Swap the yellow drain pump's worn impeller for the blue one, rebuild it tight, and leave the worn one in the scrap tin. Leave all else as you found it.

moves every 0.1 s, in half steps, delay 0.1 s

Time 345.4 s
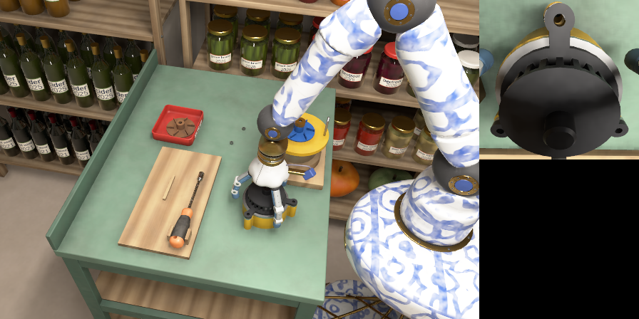C547 R523708410500600500434500425128t500428647i562536647m438536647e560574401

hold
hold
Rt500506500i495497500m505497500
Rt500512500i490494500m510494500
Rt500512500i489494500m511494500
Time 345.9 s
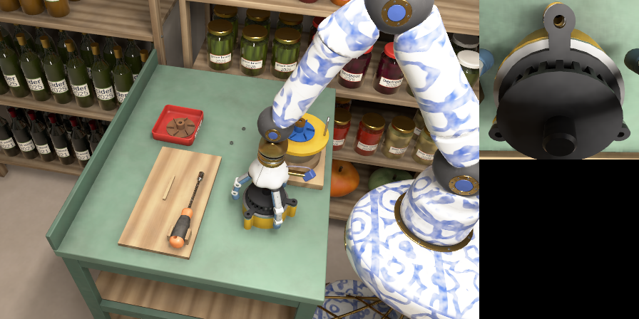C547 R523708410500600500434500425122t500431647i560535647m440534647e560574400

Rt500508500i490494500m511494500
Rt500495500i499500500m501500500
Rt500508501i483490500m517490500
Rt500524500i467481496m533481496
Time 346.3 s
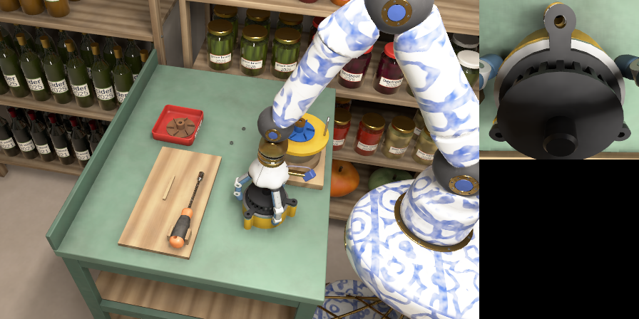C547 R523708410500600500434500425109t500435647i553531646m447531646e560574400

Rt500535497i455474488m545474488
hold
hold
hold
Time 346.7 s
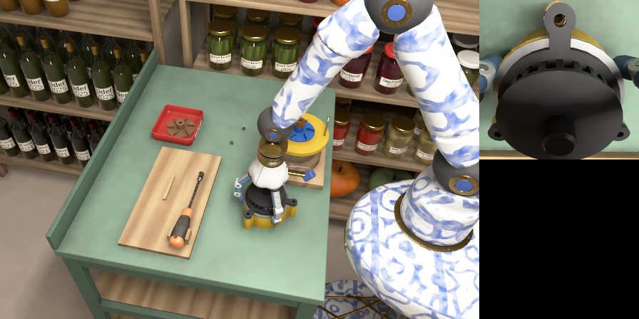C547 R523708410500600500434500425104t500438647i552530647m449529647e560574401

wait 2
R500498500
R500494500
R500492500
R500486500
R502476501
R502462501
R503436505m544476488
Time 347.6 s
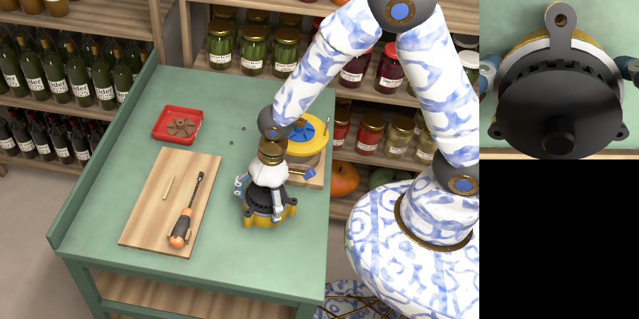C547 R523706411500600500434500425104t500438647i551530647m449529647e563572400

R505408509
R510394513
R510394516501500498500
R509394518
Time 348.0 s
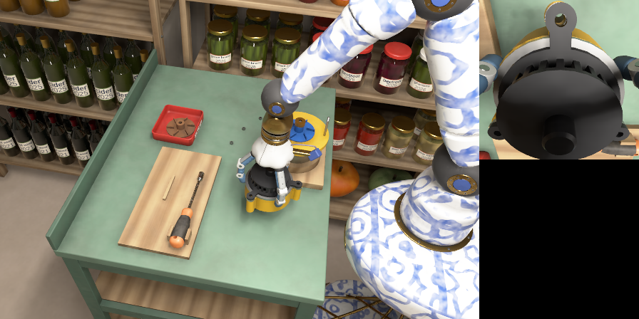C547 R524687413499600500434500425104t500438647i552530647m450529647e578564395

R510394519
R512394520
R514400524
R520412542
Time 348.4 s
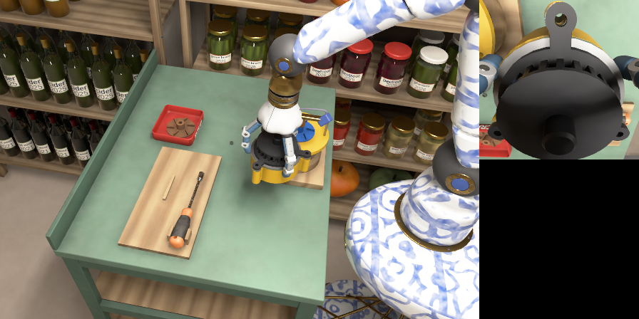C547 R526666417500600500434500425104t500438647i552530647m450529647e591559389

R530432561
R539458578
R546480586m544477488
R548494590
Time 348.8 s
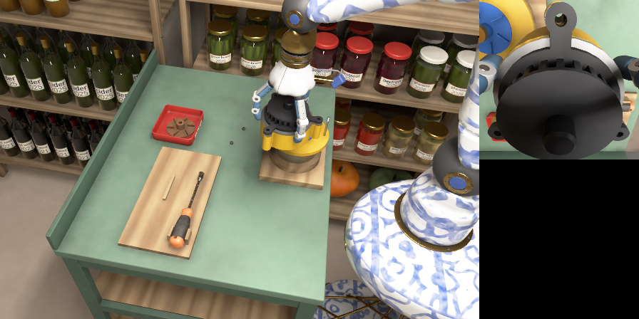C547 R533655430500600500434500425104t500438647i552530647m450529647e595559389

R546500589
R543506581
R537512569
R526522547
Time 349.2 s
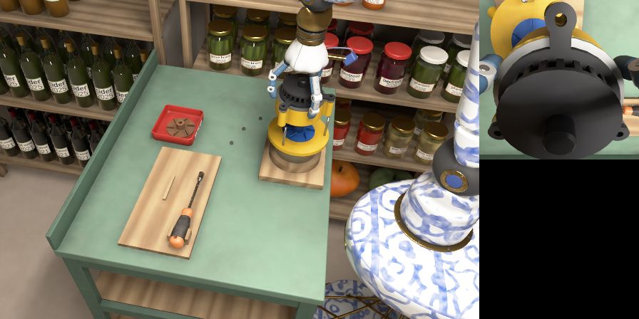C547 R542656448500600499434499425104t500438647i552530647m450529647e593560395

R516530528
R506526512
R502514504
R503504500
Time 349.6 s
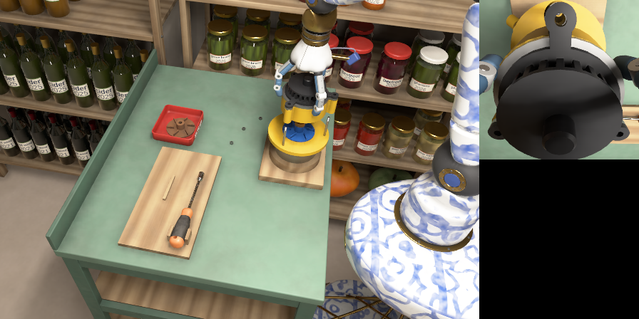C547 R545662454500600500434500425104t500438647i552530647m450529647e590561398

hold
R500494500
hold
hold
hold
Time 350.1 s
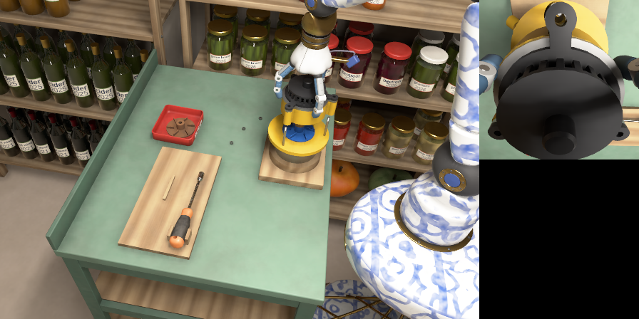C547 R545663454500600500434500425104t500438647i552530647m450529647e590561398

R498496499
R497498497502498501500
R497502497
R498504499
R500506500
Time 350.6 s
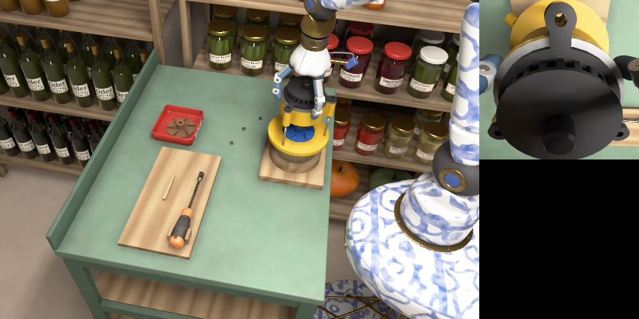C547 R544665453499600501435500424104t500438647i552530647m450529647e590561399

R500506500
R501506498
R501506498
R501506498
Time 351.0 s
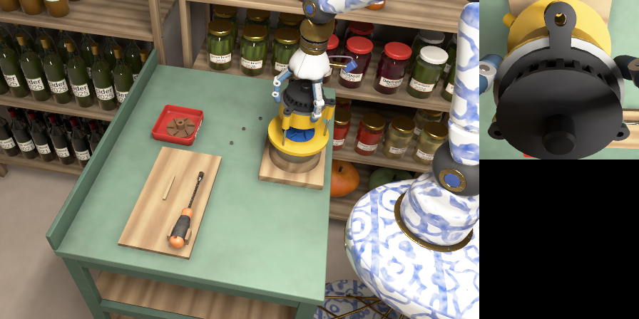C547 R544667453499600501435500424104t500438647i552530647m450529647e589561400

R500506500
R500504500
R498502499i456474488m544478488
R498498499499498502500
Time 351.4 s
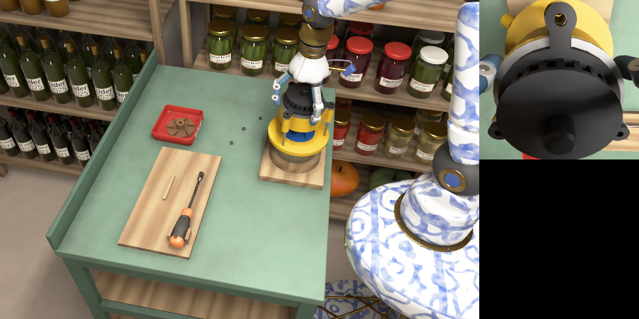C547 R544669453500600501434500424104t500438647i552529647m450529647e588562400

R500496497
R501496498500498500500
R501496498
R503496500500498500500
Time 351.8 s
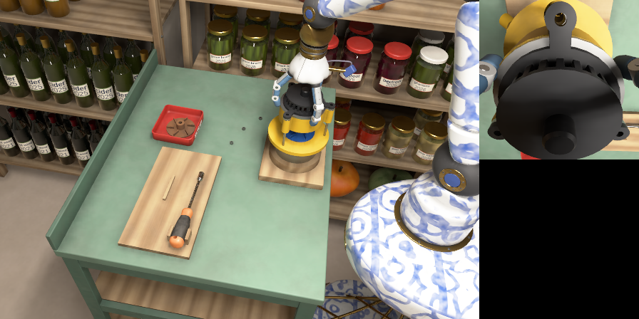C547 R545669453499600500435500424104t500438647i552529647m450529647e589562400

R502496501
R500496503
R497496503500500500500
R496498502500502500500
hold
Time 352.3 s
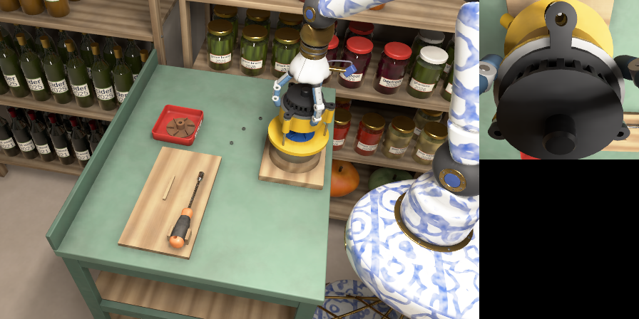C547 R545669453499600500435500424104t500438647i552530647m450529647e588562401

R498498499500502500500
R500498497
hold
R503498500
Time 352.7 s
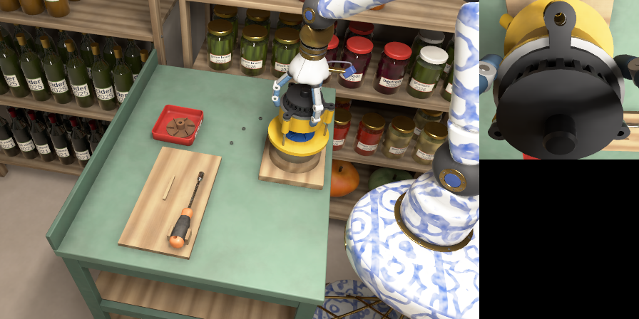C547 R544669453499600501434500425104t500438647i552529647m450529647e588562400

hold
R503498503
R500498503
hold
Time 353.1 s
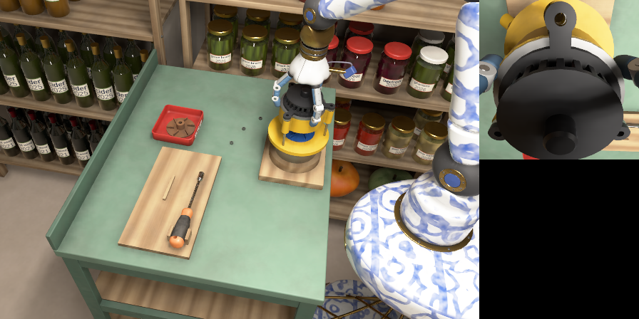C547 R545670453499600501434500425104t500438647i552529647m450529647e588562401

R497496500498498499500
R498500499500498500500
R500504500
R500506500
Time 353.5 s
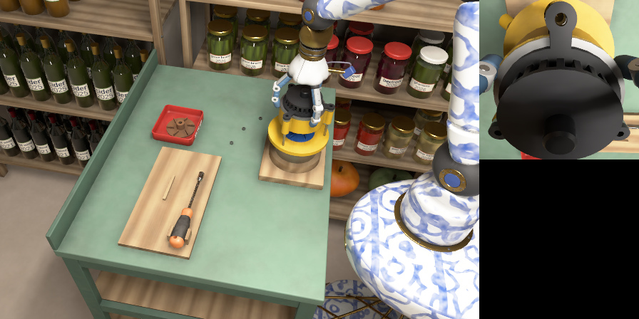C547 R544671453499600500435500424104t500438647i552530647m450529647e588562401

R500508500
R500508500
R502506501
R502504501
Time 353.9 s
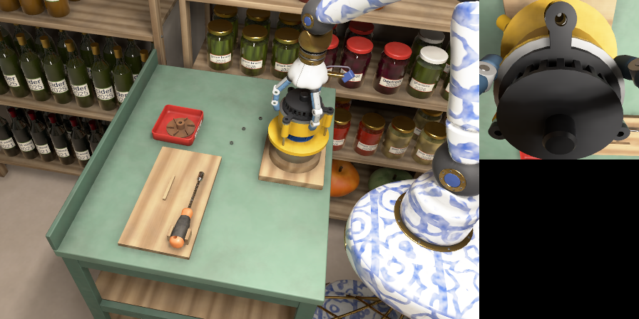C547 R545674453499600500435500424104t500438647i552530647m450529647e587563402

R502506501
R500506500
R500506500
R500506500
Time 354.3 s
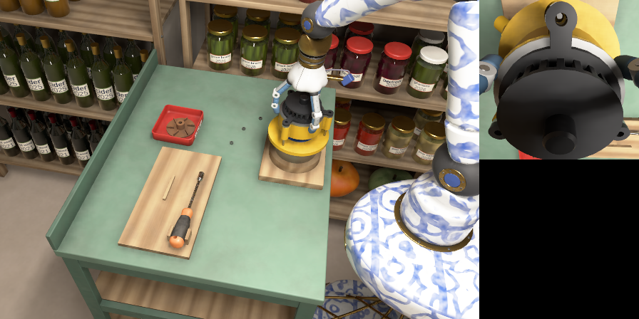C547 R545676454499600500435500424104t500438647i552530647m450529647e586563403

R500508500
R500506500
R500506500
R502506501
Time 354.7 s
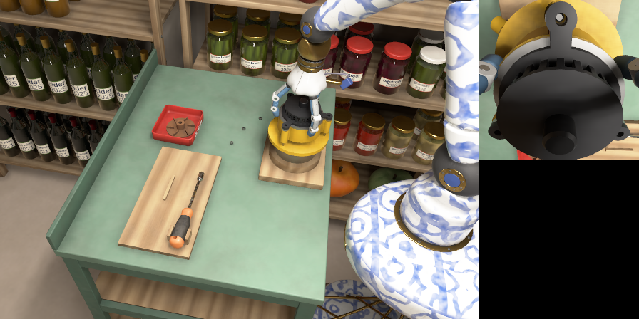C547 R545678454499600500435500424104t500438647i552530647m450529647e585564405

R502506501
R500506500
R500508500
R499508502
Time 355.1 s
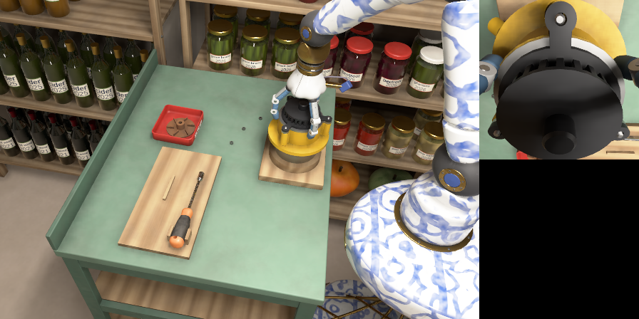C547 R545681454499600500435500424104t500438647i552530647m450529647e584565406

R499504502
hold
R500496500500500500500
hold
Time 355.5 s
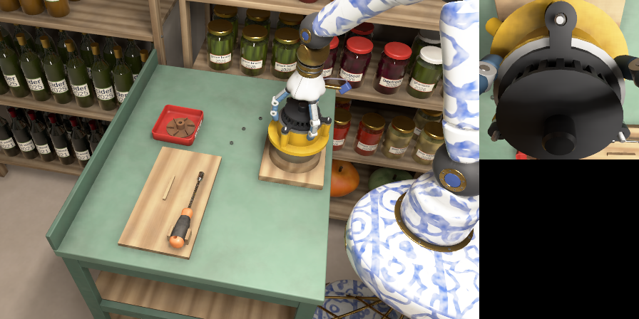C547 R545681454499600500434499424104t500438647i552530647m450529647e583565406

hold
R500496500
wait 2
R500500500t501520500i472484497m527486497
Rt500503500i495497500m505498500
Rt500499500i501500500m499500500
Rt500499500i501500500m499501500
R500500500t500498500i501501500m499501500
Rt500498500i501501500m499501500
Rt500494500i506503501m493504500
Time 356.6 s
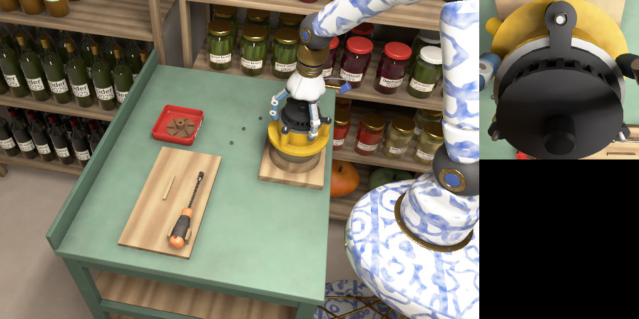C547 R545681454499600500435500424110t500434647i555531646m448531647e583565406

Rt500496500i506504501
Rt500498500i503502500
Rt500501500
R500496500
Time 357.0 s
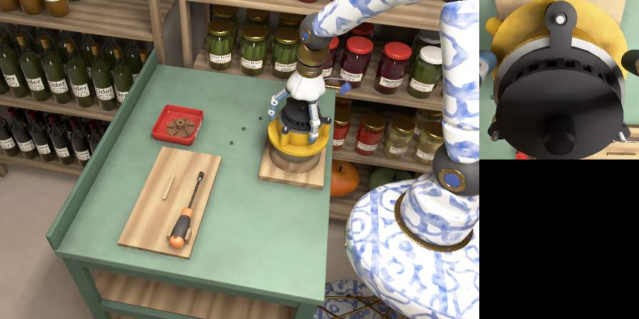C547 R545682454499600500435500424121t500431647i559534647m441534647e583565406

R500486500
R500472500
R500454500
R501438498
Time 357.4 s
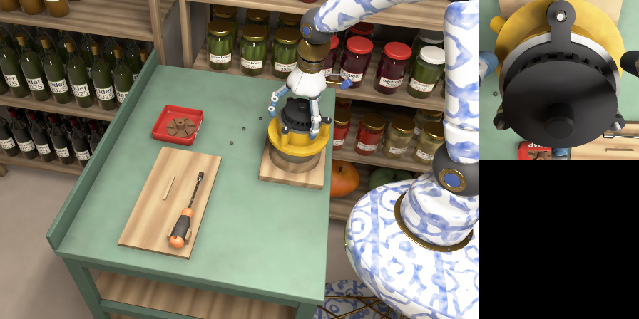C547 R545676454499600500435500424121t500432647i559534647m441534647e586563403

R501430498
R500434500
R500448500
R500464500
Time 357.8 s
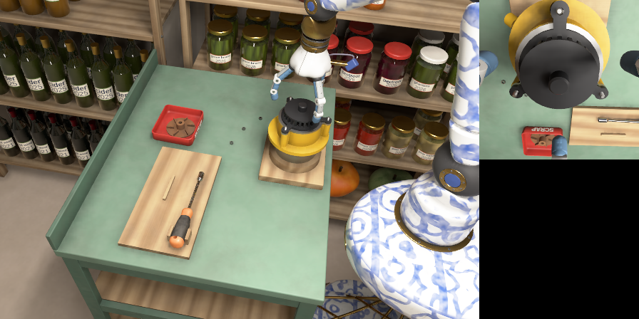C547 R545663453499600500435500424121t500432647i559534647m441534647e591561398

R500482500
hold
hold
R492500509t500502500i498499500m501499500
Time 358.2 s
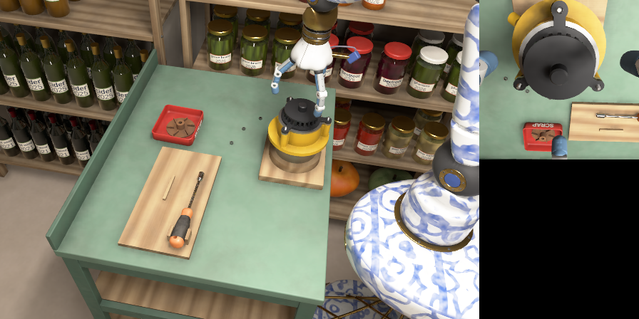C547 R545660453499600500435500424121t500432647i559534647m441534647e591560397

R481500518500502500500t500508500i493496500m506496500
R465500531500506500500t500512500i489494500m510494500
R453500542500510500500i489494500m510494500
R448500548500510500500t500506500i489494500m510494500
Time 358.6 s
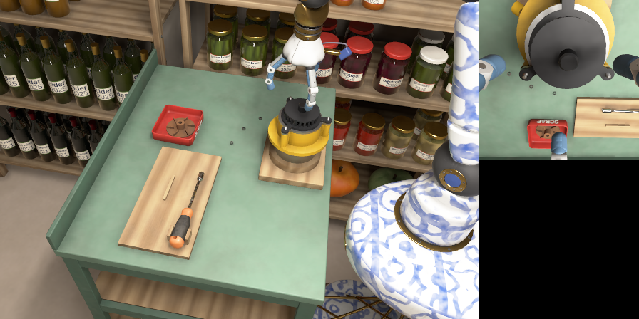C547 R538660459500600500432500427100t500442647i550529646m449529647e586563403

R448500548502510501500t500504500i489494500m510494500
R448500545502510501500t500504500i489494498m510494500
R448502545502508501500t500506500i490494494m510494496
R449510546502508501500t500508500i490494490m510494491
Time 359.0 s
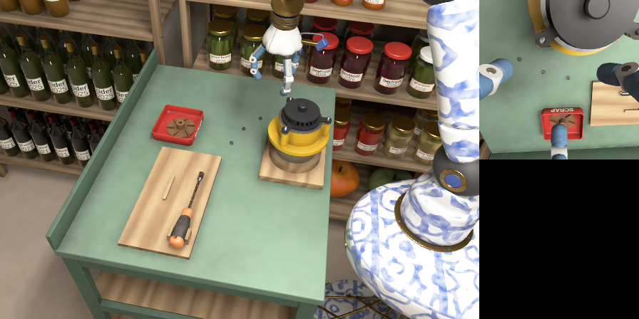C547 R527660469500600500427500432078t500447647i537522644m461523646e577569411

R453522545502510501500t500508500i489494488m510494488
R460538537502508501500t500511494i490494491m510494489
R469552529500506500500t500512490i491494496m510494494
R479562519t500512488i491495499m510495498
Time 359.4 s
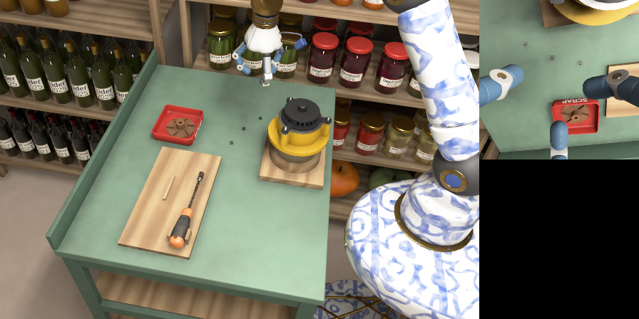C547 R518668477500600500423500436050t500460642i525514633m474515633e568577419

R487568513502502501500t500512491i495497500m509495499
R491570508t500509495i495497500m505497500
R491570508502502501500t500507498i496498500m505497500
R490570510t500505499m503498500
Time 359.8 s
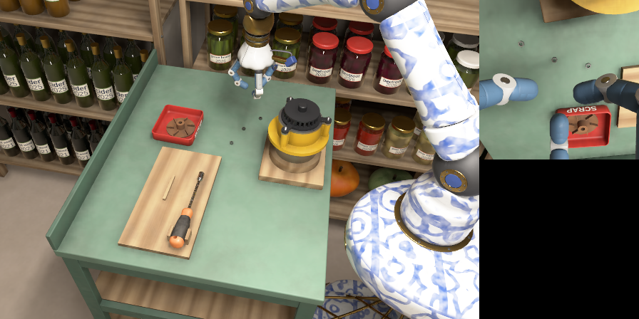C547 R516683480500600500422500437030t500473633i518510633m482510633e563584424

R491570508t500504499
R491570508500502500500t500505500
R491570508t500503499i498498498m502499498
R490568510502502501500t500507497i491494494m509495494
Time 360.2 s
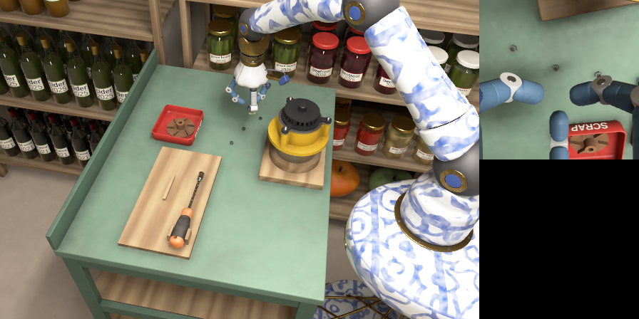C547 R514698482500600500421500438023t500478633i516509633m484509633e559592429

R490568510t500503500i500500499m499500500
R492562509502502501500t500505498i494497497m505497497
R494554508t500500502i504503503m495503503
R495538503
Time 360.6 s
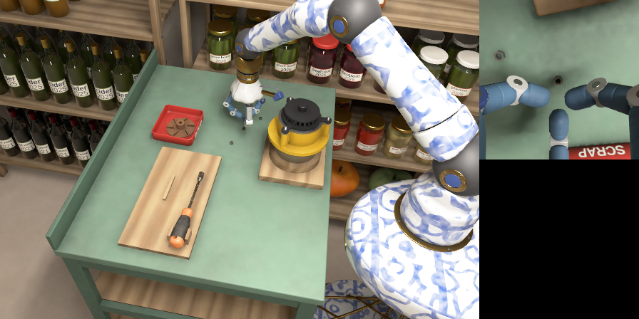C547 R512711484500600501421500439013t500483631i511507630m488507630e555601433

R496522502
R499510502m498501501
hold
hold
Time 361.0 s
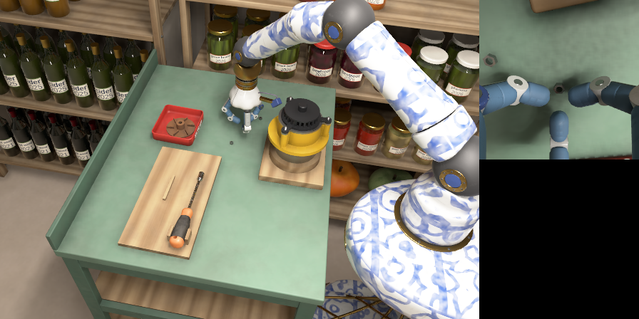C547 R511714484500600501421500439020t500482633i515509632m484509632e554603434

hold
R500500500
R500506500
R498510499497500500500
R498512499
R500512500
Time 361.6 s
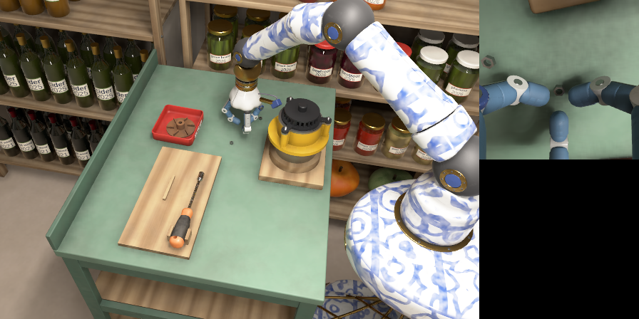C547 R511716484500600500421500439020t500482633i515509632m484509632e554604435

R500512500
R500510500
R500508500
R500508500
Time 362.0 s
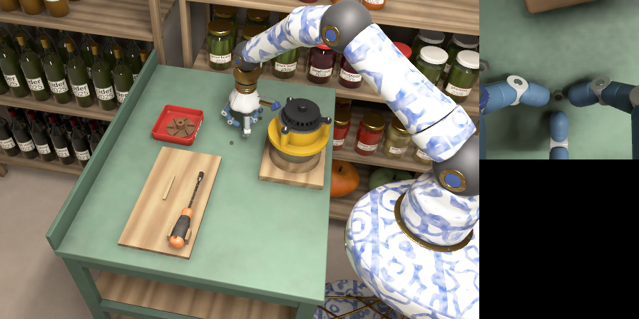C547 R511718484500600500421500439020t500482633i515509632m484509632e554606435

R500508500
R500506500
R500500500i501500500
hold
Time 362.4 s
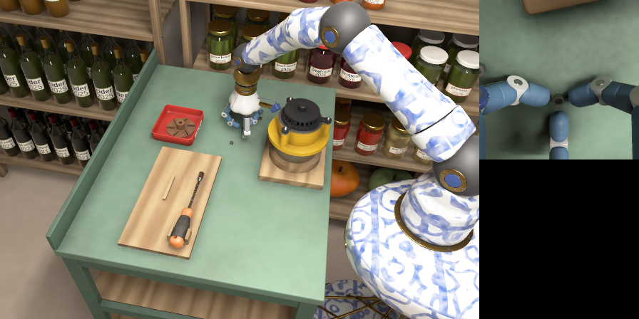C547 R511719484500600500421500439021t500481632i516509632m484509632e554606436

hold
Rt500499500
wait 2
Rt500502500i498499500m502499500
Rt500505500i496498500m504498500
hold
R500502500t500504500i496498500m504498500
Rt500504500i496498500m504498500
Ri496498500m504498500
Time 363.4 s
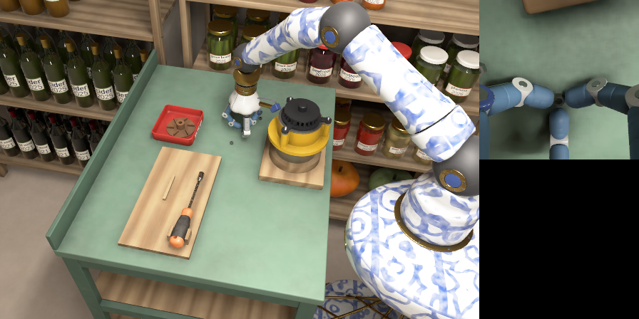C547 R511719484500600500421500439011t500487632i512507632m488507632e554606436

Rt500504500i496498500m504498500
Rt500499500i500500501m504498500
Rt500500499i498499498m502499498
Rt500502498i496498497m504498497
